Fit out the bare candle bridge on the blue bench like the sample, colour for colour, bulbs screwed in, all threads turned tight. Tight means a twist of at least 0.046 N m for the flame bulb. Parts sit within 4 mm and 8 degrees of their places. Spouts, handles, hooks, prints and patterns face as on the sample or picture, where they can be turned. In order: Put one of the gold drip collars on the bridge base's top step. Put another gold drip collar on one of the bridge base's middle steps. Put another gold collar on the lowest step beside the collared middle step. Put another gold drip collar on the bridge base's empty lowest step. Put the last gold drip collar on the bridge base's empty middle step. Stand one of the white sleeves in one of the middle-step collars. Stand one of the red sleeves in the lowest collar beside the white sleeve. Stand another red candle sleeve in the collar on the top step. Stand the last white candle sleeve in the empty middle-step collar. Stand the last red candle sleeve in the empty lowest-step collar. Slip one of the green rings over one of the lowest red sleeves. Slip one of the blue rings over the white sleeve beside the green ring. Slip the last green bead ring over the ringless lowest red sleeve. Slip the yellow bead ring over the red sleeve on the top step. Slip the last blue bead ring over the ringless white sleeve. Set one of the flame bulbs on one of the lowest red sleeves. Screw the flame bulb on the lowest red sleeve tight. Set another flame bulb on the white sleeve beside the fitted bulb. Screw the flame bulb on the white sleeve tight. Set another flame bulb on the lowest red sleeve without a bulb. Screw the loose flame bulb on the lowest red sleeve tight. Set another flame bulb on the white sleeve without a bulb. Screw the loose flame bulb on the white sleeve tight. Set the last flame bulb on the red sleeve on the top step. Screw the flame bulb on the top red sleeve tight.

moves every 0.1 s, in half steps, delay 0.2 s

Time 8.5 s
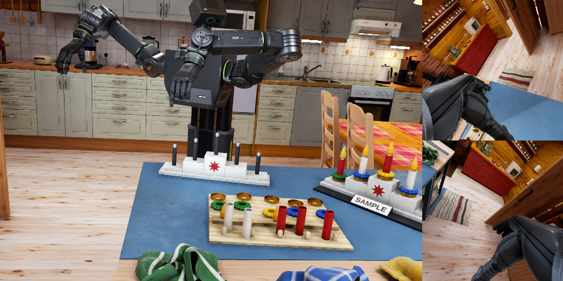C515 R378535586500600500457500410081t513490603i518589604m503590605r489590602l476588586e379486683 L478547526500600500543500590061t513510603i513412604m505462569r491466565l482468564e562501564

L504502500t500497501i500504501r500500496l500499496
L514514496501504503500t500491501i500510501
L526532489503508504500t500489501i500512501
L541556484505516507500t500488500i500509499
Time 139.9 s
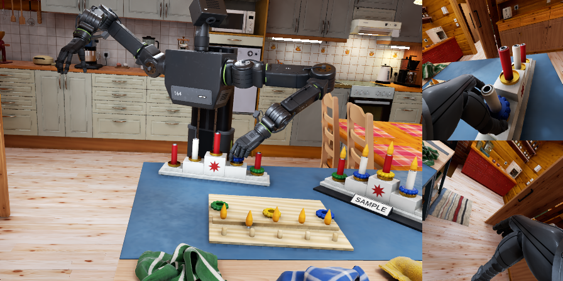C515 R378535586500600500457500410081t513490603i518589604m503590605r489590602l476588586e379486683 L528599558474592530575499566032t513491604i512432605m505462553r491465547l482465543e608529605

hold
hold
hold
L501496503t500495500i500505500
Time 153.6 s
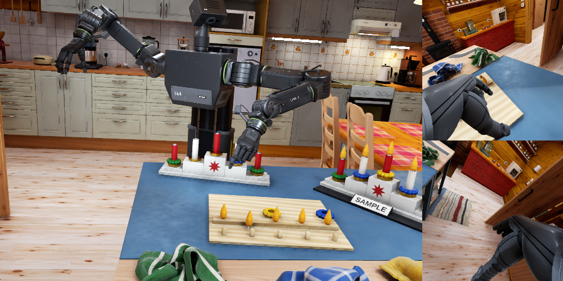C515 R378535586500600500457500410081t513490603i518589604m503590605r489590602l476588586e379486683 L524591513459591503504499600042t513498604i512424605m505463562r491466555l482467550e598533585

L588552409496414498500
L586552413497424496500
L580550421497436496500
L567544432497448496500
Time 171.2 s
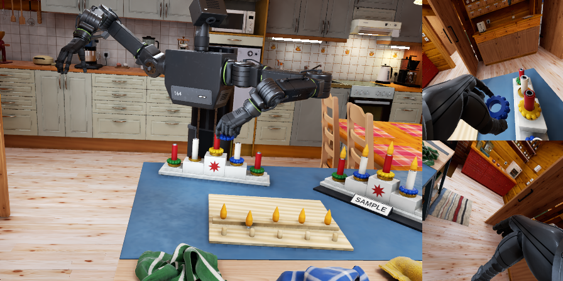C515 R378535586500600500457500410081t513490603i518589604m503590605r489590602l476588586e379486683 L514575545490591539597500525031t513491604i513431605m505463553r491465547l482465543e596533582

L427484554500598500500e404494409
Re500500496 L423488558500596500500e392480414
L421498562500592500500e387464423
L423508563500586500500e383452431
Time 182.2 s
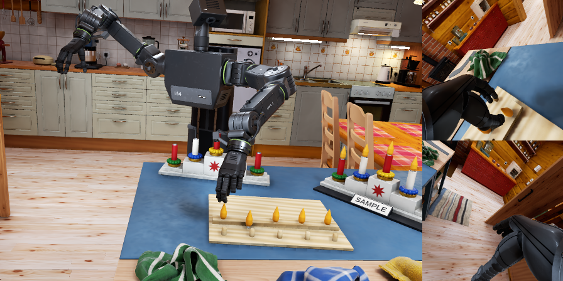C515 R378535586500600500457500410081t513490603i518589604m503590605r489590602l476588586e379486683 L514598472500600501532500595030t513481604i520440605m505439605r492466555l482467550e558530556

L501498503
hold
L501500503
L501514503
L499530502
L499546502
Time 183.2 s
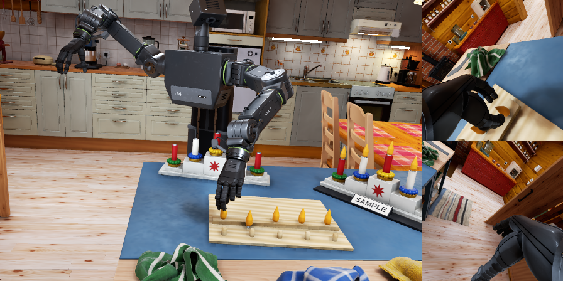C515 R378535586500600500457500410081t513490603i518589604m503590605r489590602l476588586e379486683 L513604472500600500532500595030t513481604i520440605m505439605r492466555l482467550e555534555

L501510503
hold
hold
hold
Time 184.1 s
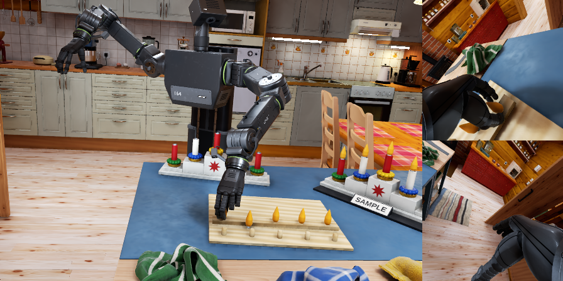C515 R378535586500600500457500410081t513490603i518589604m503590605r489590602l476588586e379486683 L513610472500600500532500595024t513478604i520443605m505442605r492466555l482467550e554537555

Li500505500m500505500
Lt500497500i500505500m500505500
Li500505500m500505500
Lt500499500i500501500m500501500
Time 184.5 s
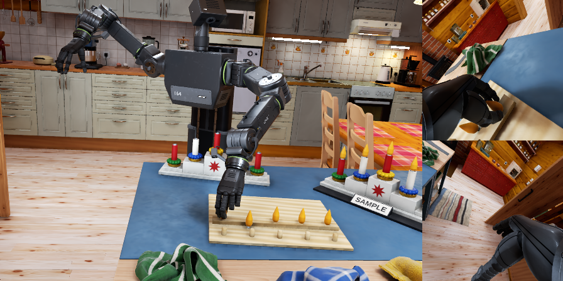C515 R378535586500600500457500410081t513490603i518589604m503590605r489590602l476588586e379486683 L513610472500600500532500595014t513475604i520448605m505448605r492466555l482467550e554537555

Lt500494498i499502499m500501499r500500499l500500499
Lt501488496i499503498m500503498r500500497l500500498
Lt501486495i499506497m500505497l501500498
L501496503t501488496l501500498
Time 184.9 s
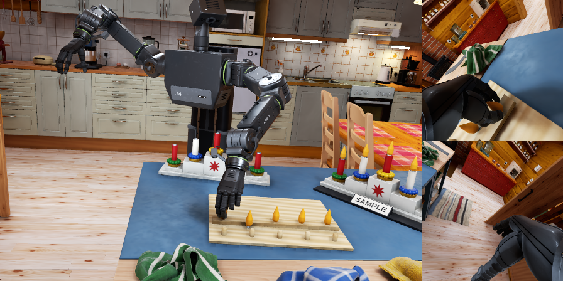C515 R378535586500600500457500410081t513490603i518589604m503590605r489590602l476588586e379486683 L513610472500600500532500595012t513474604i520449605m505449605r492466555l482467550e554537555

L501482503i499507498m499506498r500500498l501500498
L500464504500498500500m499506498r500500498
L495438513500496500500r500500498l500500498e519458503
L489420528500494500500r500500498l500500498
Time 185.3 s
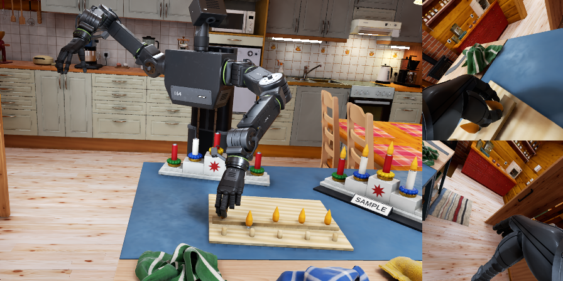C515 R378535586500600500457500410081t513490603i518589604m503590605r489590602l476588586e379486683 L514609472500600500532500595011t513473604i520450605m505450605r492466552l483467547e554537555

L476418560500494500500e548442517
L464426592500492500500t501488497r500500498l500500498e558450523
L452442617500490500500e556460523
L444452631500488500500e547464523
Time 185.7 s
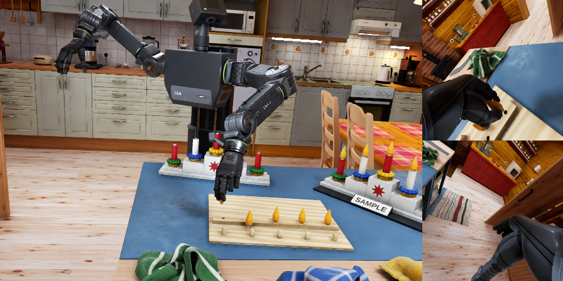C515 R378535586500600500457500410081t513490603i518589604m503590605r489590602l476588586e379486683 L510597478500600500529500596011t513473604i520450605m505450605r492466550l482467545e561528557

L441462637500486500500r500499499l500499499e532470517
L439470640500484500500e517474511
L439474640500482500500
L440478643500482500500
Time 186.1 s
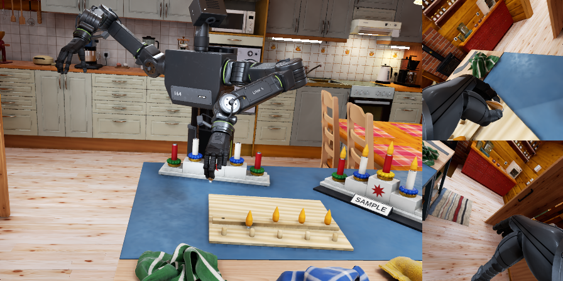C515 R378535586500600500457500410081t513490603i518589604m503590605r489590602l476588586e379486683 L503591496501600500523500597010t513473604i520450605m505450605r492466548l482467544e567523560

L440480643502482501500r499499499l500499499e479482493
L440482643502482501500e461474488
L440484643502482501500e445466484
L440484643500484500500e423450483
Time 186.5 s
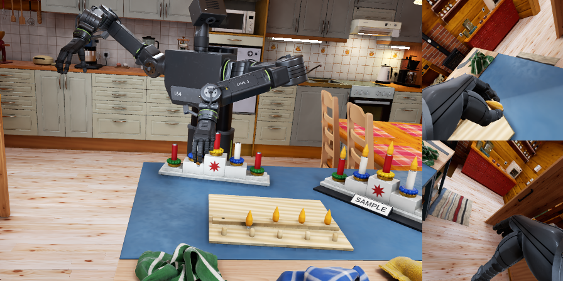C515 R378535586500600500457500410081t513490603i518589604m503590605r489590602l476588586e379486683 L492587520500600499512501599010t513473604i520450605m505450605r491465548l482466543e566519560

L438484642501484498500e398428486
L441486641501486498500e378410495
L444488636503488499500e364400508
L450490625501490498500e360400522
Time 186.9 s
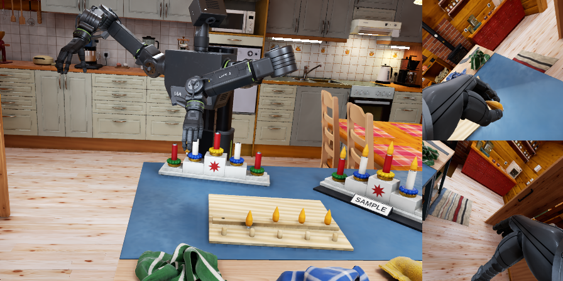C515 R378535586500600500457500410081t513490603i518589604m503590605r489590602l476588586e379486683 L482585542500600499503501600010t513473604i520450605m505450605r491465547l482465543e553510558

L459494608501492498500e369414531
L467498589501494498500e388432534
L476502569503494499500e412452532
L484504550e434468525
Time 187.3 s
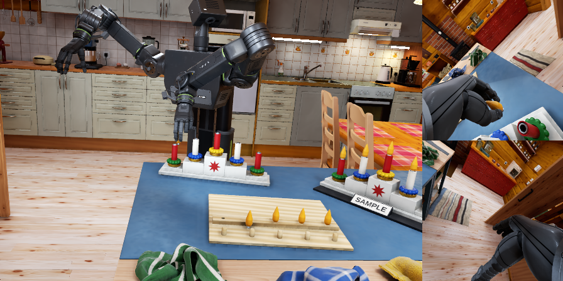C515 R378535586500600500457500410081t513490603i518589604m503590605r489590602l476588586e379486683 L475583558500600499499501600010t513473604i520450605m505450605r491465547l482465543e537499560

hold
L496502516
L501500507500500500500
hold
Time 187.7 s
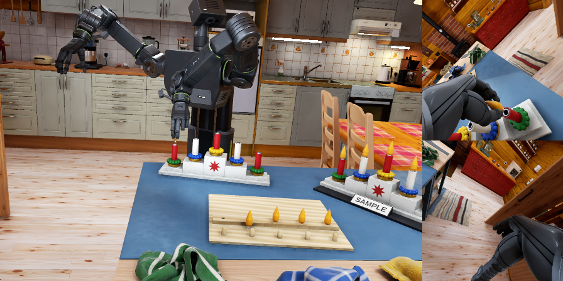C515 R378535586500600500457500410081t513490603i518589604m503590605r489590602l476588586e379486683 L472584565500600500497500600010t513473604i520450605m505450605r491465547l482465543e524492564

hold
hold
L501502503496500500500e483496507
L502506505491500500500e468492512
L502510505491500500500e464488517
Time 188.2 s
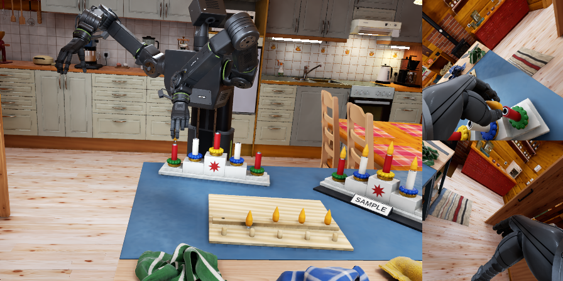C515 R378535586500600500457500410081t513490603i518589604m503590605r489590602l476588586e379486683 L472584566500600500497500600010t513473604i520450605m505450605r491465547l482465543e523492565

L502510505494502499500e469490515
L501510503496512500500e486494508
L504510502498526499500e506496501
L504508500500548500500e538506489
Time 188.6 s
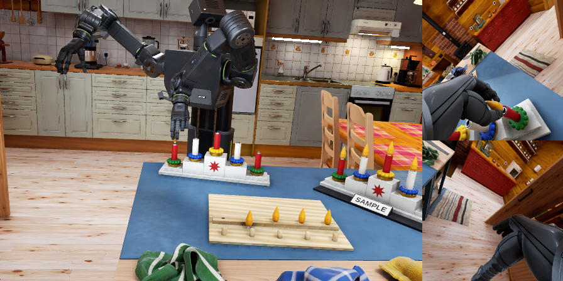C515 R378536586500600500457500410081t513490603i518589604m503590605r489590602l476588586e379486683 L472585566501600496498504600010t513473604i520450605m505450605r491465547l482465543e519490567

L504504500500570500500e571512479
L504502502502596501500e624542461
L504502502502620501500e675576454
L504502500502636501500e702600464
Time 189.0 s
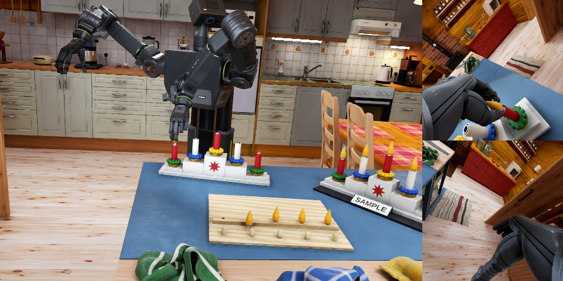C515 R378535586500600500457500410081t513490603i518589604m503590605r489590602l476588586e379486683 L472586566500600495518505598010t512473604i520450605m505450605r491465547l482465543e523490566

L507500499499642502500e695602486
L507502499498642504500e655576505
L505502503500638504500e585524515
L504502502499618506500e516468520
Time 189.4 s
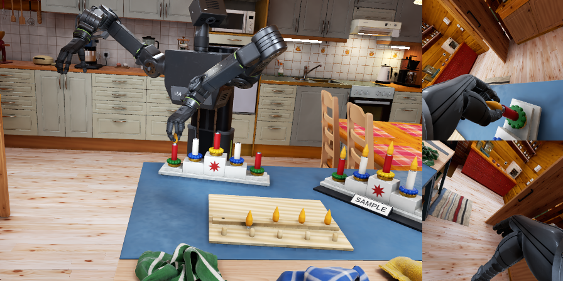C515 R378535586500600500457500410081t513490603i518589604m503590605r489590602l476588586e379486683 L472587566499600498575502566010t512472604i520450605m505450605r491465547l482465543e550502560

L501500498500592509500t502491497i498508498m500509497r500499499e485458515
L498498495498568508500i498508497m501508497
L498498495499556506500
L499498497500554504500e537592479
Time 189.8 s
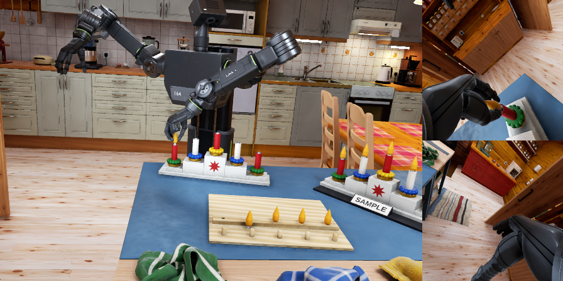C515 R378536586500600500457500410081t513490603i518589604m503590605r489590602l476588586e379486683 L473587567498600500600502505010t511471604i520450605m504448605r491464547l482465543e559502563

L501500498502568501500
L503500499502594501500
L503500499502620501500
L500500500504636502500e431574464
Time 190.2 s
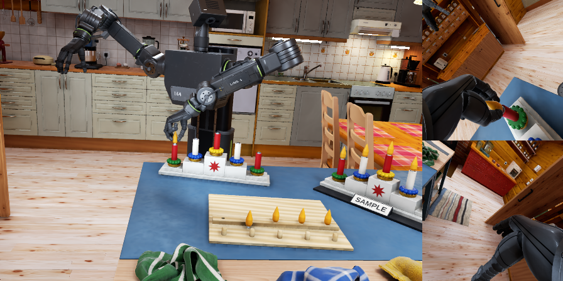C515 R378535587500600500457500410081t513490603i518589604m503590605r489590602l476588586e379486683 L473587566496600500597504474010t513473604i520450605m506450605r491464547l482465543e562511561

L500500500505644503500e398546465
L499500502505648503500e378524470
L499498502504638502500e375498479
L499498502504620502500e379470491
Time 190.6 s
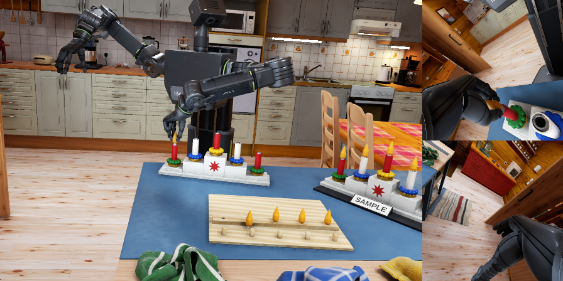C515 R378535586500600500457500410081t513490603i518589604m503590605r489590602l476588586e379486683 L473587566498600503552503415010t513472604i520449605m506449605r491464547l482465543e551524554

L501498503503590499500e397452501
L501498503501554498500
hold
L502498501498510499500
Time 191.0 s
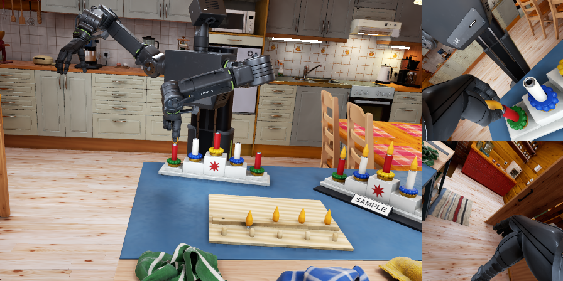C515 R378535586500600500457500410081t513490603i518589604m503590605r489590602l476588586e379486683 L472587566499600505493505400010t513472604i520450605m506449605r491464547l482465543e535519553

hold
hold
hold
L501498503498494499500t500494498i499504499m500503499
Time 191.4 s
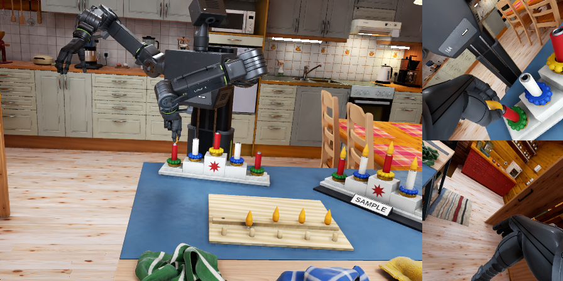C515 R378535586500600500457500410081t513490603i518589604m503590605r489590602l476588586e379486683 L472587566500600505486505401010t514472604i520450605m506450605r491464547l482465543e533518554

L500496504498488499500t500499500i500501500m500501500
L500494504496476500500t500501500i500499500m500499500
L500496504494464499500t500501500i500498500m500498500e528486504
L501496503489442499500t500502500i500498500m500497500
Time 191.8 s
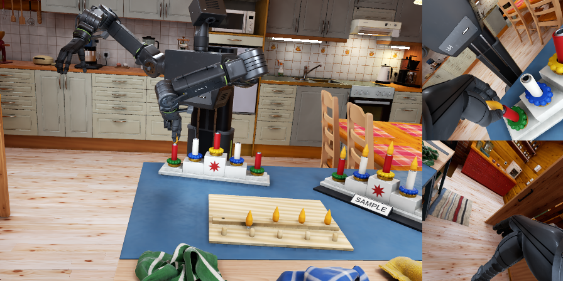C515 R378535586500600500457500410081t513490603i518589604m503590605r489590602l476588586e379486683 L472587566501600504489504401012t514474604i520449605m506449605r491464547l482465543e534517554

L501498503486420497500t500502500i500497500m500497500e565492506
L501498503482392495500t500507500i500493500m500492500r500500501l500501502e582498508
L499500502479370493500t499506500r500502505l500501504
L499498502479356489500i500495500r500501504e571466520
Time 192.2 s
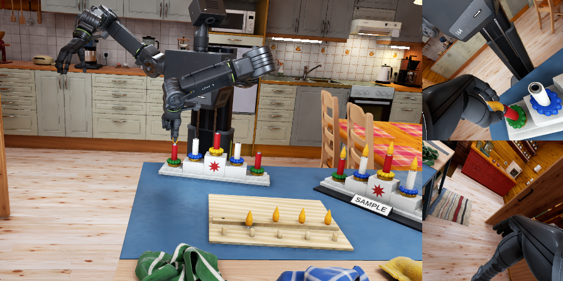C515 R378535586500600500457500410081t513490603i518589604m503590605r489590602l476588586e379486683 L472586566502600498521498402018t514476605i520446605m506446605r491464547l482465543e539515554

L497498501481350485500r500502506e549464520
L497496501485348481500l501501503e528470515
L496496500491348479500r500501504e504476509
L495498497496346477500r500500502l501501502
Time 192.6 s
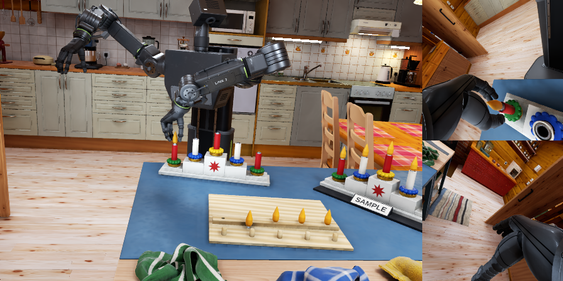C515 R378535586500600500457500410081t513490603i518589604m503590605r489590602l476588586e379486683 L472587565515598491581483444029t513482605i520440605m506440605r491466552l481466546e551511557

L496498495499344477500l500500501
L498498492503344479500r500500501l500500501
L502498492506344481500l500500501
L504498493507344488500
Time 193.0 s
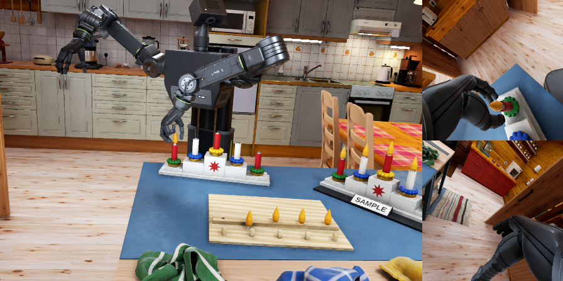C515 R378535586500600500457500410081t513490603i518589604m503590605r489590602l476588586e379486683 L472587565530595511590468530030t513482605i520440605m506440605r491466555l482467549e547505558

L508500493503344495500e461478504
L511500497501344498500e463480505
L512498500500346500500e462480507
L512500502500346500500e460484506
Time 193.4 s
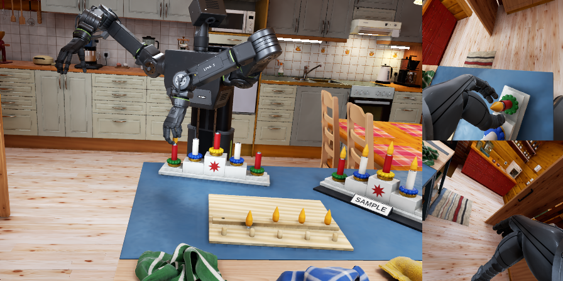C515 R378535586500600500457500410081t513490603i518589604m503590605r489590602l476588586e379486683 L472587565519593533546462580030t513482605i520440605m506440605r491466556l482468550e543502559

L511498504498346499500e455482507
L511498506498346499500e451480510
L510498508498348499500e454482509
L509500509498364499500e462488507
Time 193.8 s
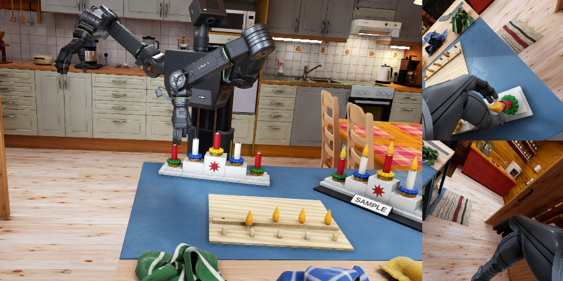C515 R378535586500600500457500410081t513490603i518589604m503590605r489590602l476588586e379486683 L473587565488592537472462588030t513482605i520440605m506440605r491466556l482468550e537499560

L507500508498386499500e470494504
L504500505498424499500
hold
hold
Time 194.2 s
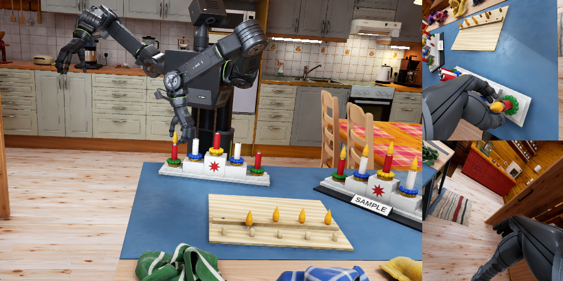C515 R378535586500600500457500410081t513490603i518589604m503590605r489590602l476588586e379486683 L473587566468593520421462549030t513482605i520440605m506440605r491466556l482468550e531497561

hold
hold
hold
L502498501500506500500t500497500i500503500m500503500
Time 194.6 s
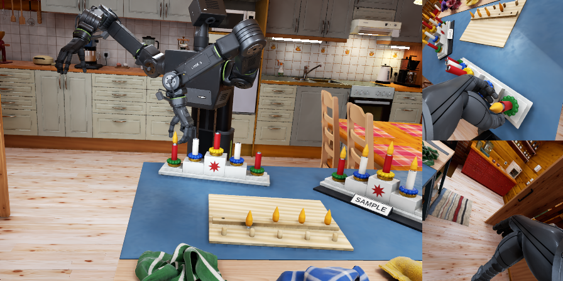C515 R378535586500600500457500410081t513490603i518589604m503590605r489590602l476588586e379486683 L473587566466593515416463539030t513482605i520440605m506440605r491466556l482468550e530497561

L502498501500512500500t500491500i500508500m500508500
L502498501500516500500
L502498501500518500500t500494499i499503499m499502499r500500499
L503500499500522500500t501491497i499503498m499502498r500500497l501499498
L503500499500526500500t501488496i499503498m499503498
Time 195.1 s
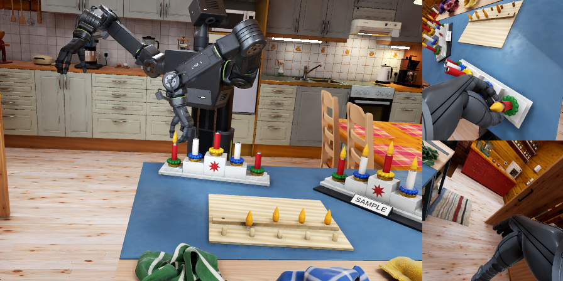C515 R378535586500600500457500410081t513490603i518589604m503590605r489590602l476588586e379486683 L473586566467593517418463543018t513477605i520446605m506446605r491466556l482468550e530497561

L504500497502544501500
L502500496502566501500t501488497i500504500m500503500r500500498l500500498
L501500494500600500500r500500498e525504496
L498500495499628502500m500503499r500500498l500500498
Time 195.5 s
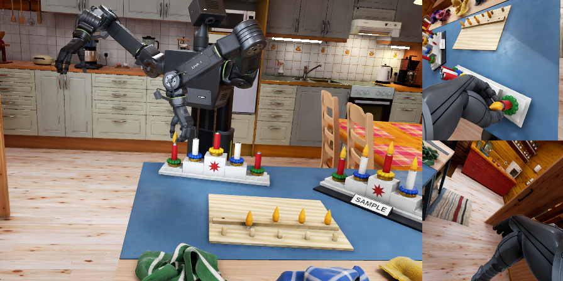C515 R378536587500600500457500410081t513490603i518589604m503590605r489590602l476588586e379486683 L473586566471593523427463557014t513475604i519448604m505448603r492466553l482467548e532497561

L497500494499646502500i499504499r500500498l500499498e536508497
L493500496500654500500t501487496r500500498e548530487
L493500496500658500500r500500498l500499498
L492500498499660502500r500499498
